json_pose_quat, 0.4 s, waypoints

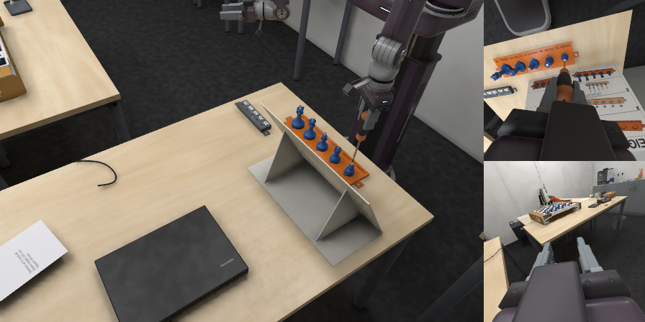R 417 -456 254, 79 -60 -9, -61 -80 0, 50. L 386 285 239, -1 0 -100, 38 92 0, 29. Base. Camera 1100 761 942, -36 -56 -75, -85 53 0
{"right": {"position": [0.417, -0.456, 0.254], "rotation": [0.215, 0.700, -0.236, 0.639], "gripper": 0.050}, "left": {"position": [0.386, 0.285, 0.239], "rotation": [0.004, -0.194, -0.981, 0.000], "gripper": 0.029}, "base": [0.000, 0.000, 0.000]}

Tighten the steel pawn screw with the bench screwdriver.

{"left": {"position": [0.385, 0.286, 0.229], "rotation": [0.005, -0.352, -0.936, -0.001], "gripper": 0.027}}
